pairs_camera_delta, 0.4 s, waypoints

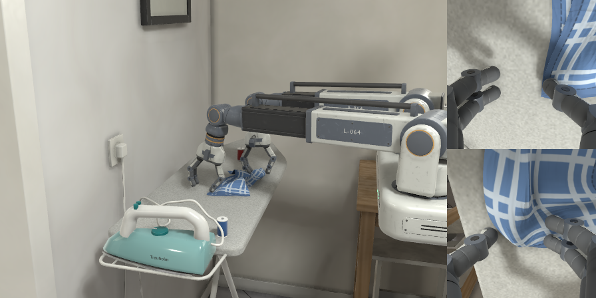R 125 74 1739, 5 96 26, -96 -3 28, 49, tips 0 -34 145, 12 33 147, -12 32 147. L -64 115 1579, -22 91 36, 89 34 -31, 45, tips 0 31 145, 12 -30 146, -12 -30 146. Camera 1451, 0 -96 -28

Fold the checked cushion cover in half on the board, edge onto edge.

R: position x=-4 y=+0 z=+2 grip=-9 thumb thumb_x=+0 thumb_y=+2 thumb_z=+1 index index_x=+0 index_y=-3 index_z=+0 middle middle_x=+0 middle_y=-3 middle_z=+0 | L: position x=+0 y=+1 z=+0 rotation rx=+0.0 ry=+0.0 rz=+0.3 grip=+3 thumb thumb_x=+0 thumb_y=+3 thumb_z=+0 index index_x=+0 index_y=+0 index_z=+0 middle middle_x=+0 middle_y=+0 middle_z=+0
